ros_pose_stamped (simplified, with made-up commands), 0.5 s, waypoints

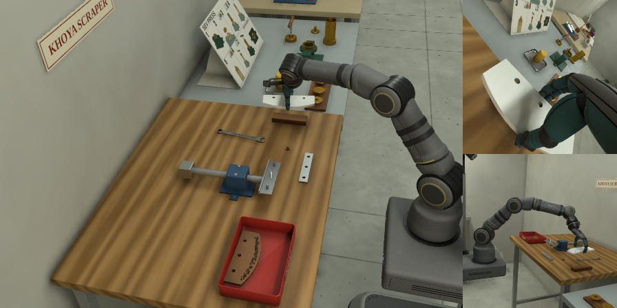R 526 -324 110, 0 0 -100, 16 -99 0, 61, tips 13 4 104, 17 77 105, 3 78 105. Base. Camera 272 1031 1023, 25 -73 -63, -96 -28 -6
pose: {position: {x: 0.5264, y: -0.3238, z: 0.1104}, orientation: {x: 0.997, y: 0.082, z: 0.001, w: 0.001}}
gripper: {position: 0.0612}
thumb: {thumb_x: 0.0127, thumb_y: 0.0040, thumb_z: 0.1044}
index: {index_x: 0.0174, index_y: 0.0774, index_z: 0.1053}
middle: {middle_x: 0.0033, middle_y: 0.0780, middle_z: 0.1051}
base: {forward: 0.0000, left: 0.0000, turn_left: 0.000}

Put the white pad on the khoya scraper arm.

pose: {position: {x: 0.5103, y: -0.1813, z: 0.1137}, orientation: {x: 0.904, y: 0.428, z: -0.002, w: 0.002}}
gripper: {position: 0.0463}
thumb: {thumb_x: 0.0141, thumb_y: 0.0308, thumb_z: 0.1015}
index: {index_x: 0.0170, index_y: 0.0601, index_z: 0.1047}
middle: {middle_x: 0.0035, middle_y: 0.0678, middle_z: 0.1042}
base: {forward: 0.0000, left: -0.0001, turn_left: 0.000}
